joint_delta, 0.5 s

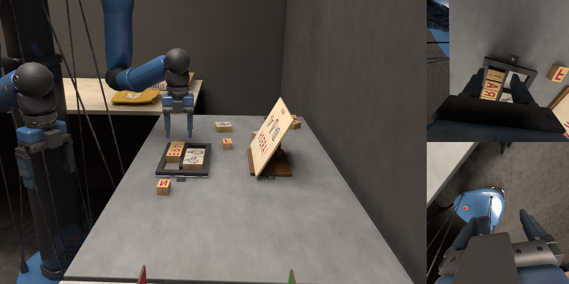R joints 8 -28 137 0 -109 -8, 255 -240 62, 0 0 -100, 0 -100 0, 94. L joints -11 -14 127 0 -113 -44, 329 167 59, 0 0 -100, 82 57 0, 58. Torso joints 692. Base. Camera 984 -697 439, -49 80 -35, 85 52 1

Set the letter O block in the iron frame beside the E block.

L713518497507527798500 B500500500
